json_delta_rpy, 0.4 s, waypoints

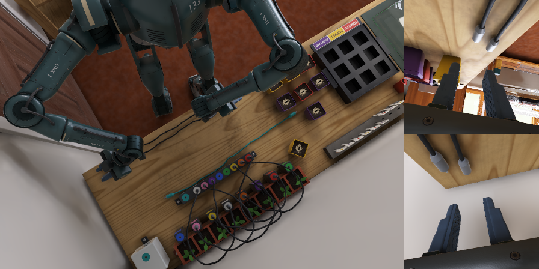R 447 -405 71, 16 -75 -64, 98 20 0, 30. L 330 152 67, -16 73 -66, -98 -22 0, 30. Base. Camera 563 -92 1040, -13 7 -99, 34 94 2

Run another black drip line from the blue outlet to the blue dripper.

{"right": {"position": {"x": -0.3, "y": -3.0, "z": -17.1}, "rotation": {"roll": -0.5, "pitch": -0.1, "yaw": 0.2}}, "left": {"position": {"x": -1.6, "y": -0.5, "z": -16.8}, "rotation": {"roll": 0.2, "pitch": 0.1, "yaw": 0.0}}}
